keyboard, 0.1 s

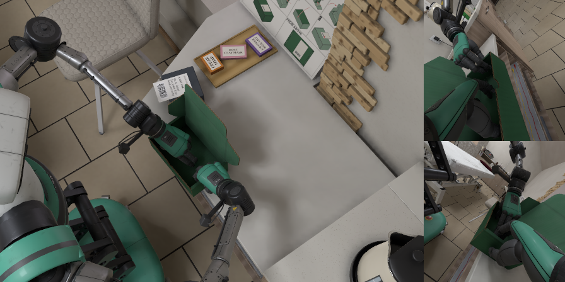R -80 1282 460, -13 97 19, -62 -23 75, 3, tips 15 42 123, 24 61 125, 6 61 125, -11 43 57, -22 42 51. L -159 1304 566, 15 97 17, -79 2 61, 71, tips 10 -5 124, 21 -95 125, 6 -87 125, -10 -42 60, -21 -40 54. Base. Camera 2041, -4 90 42, 100 5 0

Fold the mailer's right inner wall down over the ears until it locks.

R> x3 L> x16 thumb 0 -2 0 index 0 1 0 ring 0 0 -2
